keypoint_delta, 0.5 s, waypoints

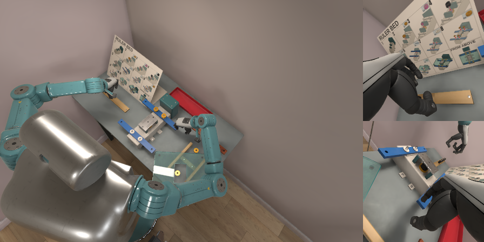R 72 1008 440, 0 100 1, -89 0 45, 25, tips 15 19 124, 15 74 125, 6 43 74. L -308 969 645, 0 100 0, -19 0 -98, 21, tips 17 -22 106, 17 -72 107, 6 -43 74. Base. Camera 1120, 6 90 44, 100 -7 0

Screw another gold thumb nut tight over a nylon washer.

R589559418500499519499500480t500500500i500500500m500500500 L500500500499500496501500504t500500500i500500500m500500500 B500500500
